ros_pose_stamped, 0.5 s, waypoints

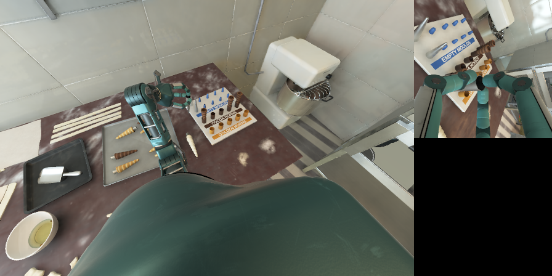R 556 -183 1025, 7 -87 -48, -84 -31 44, 16, tips 0 -20 152, 7 4 148, -17 10 152. Base. Camera 89 -32 1472, 44 -24 -86, -48 -88 0
pose: {position: {x: 0.5557, y: -0.1828, z: 1.0246}, orientation: {x: 0.762, y: -0.399, z: 0.273, w: 0.430}}
gripper: {position: 0.0158}
thumb: {thumb_x: 0.0000, thumb_y: -0.0202, thumb_z: 0.1518}
index: {index_x: 0.0074, index_y: 0.0043, index_z: 0.1477}
middle: {middle_x: -0.0172, middle_y: 0.0099, middle_z: 0.1520}
base: {forward: 0.0000, left: 0.0000, turn_left: 0.000}

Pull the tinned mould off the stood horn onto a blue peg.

pose: {position: {x: 0.5734, y: -0.0119, z: 0.9462}, orientation: {x: 0.810, y: -0.421, z: 0.221, w: 0.343}}
gripper: {position: 0.0012}
thumb: {thumb_x: 0.0000, thumb_y: -0.0125, thumb_z: 0.1487}
index: {index_x: 0.0072, index_y: 0.0044, index_z: 0.1477}
middle: {middle_x: -0.0078, middle_y: 0.0043, middle_z: 0.1478}
